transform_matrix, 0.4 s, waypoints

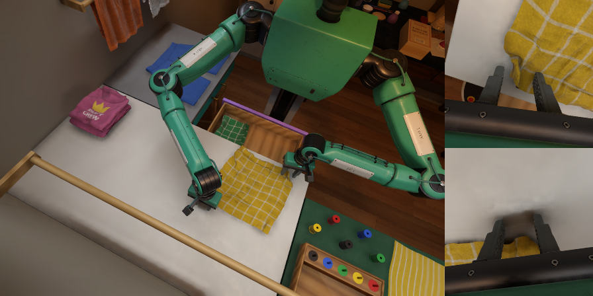R 678 -131 798, 9 0 -100, -1 -100 0, 40. L 403 130 803, 9 -4 -99, 25 -97 6, 41. Base. Camera 896 -35 1664, -48 -14 -87, -42 90 9
right matrix: 0.996 -0.012 0.086 0.678 -0.012 -1.000 0.002 -0.131 0.086 -0.003 -0.996 0.798; gripper: 0.040
left matrix: 0.965 0.245 0.091 0.403 0.250 -0.967 -0.042 0.130 0.078 0.063 -0.995 0.803; gripper: 0.041
base: 0.000 0.000 0.000

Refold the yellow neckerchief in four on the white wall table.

right matrix: 0.996 -0.054 0.078 0.662 -0.054 -0.999 0.004 -0.135 0.077 -0.008 -0.997 0.819
left matrix: 0.958 0.275 0.081 0.396 0.278 -0.960 -0.032 0.142 0.069 0.053 -0.996 0.812
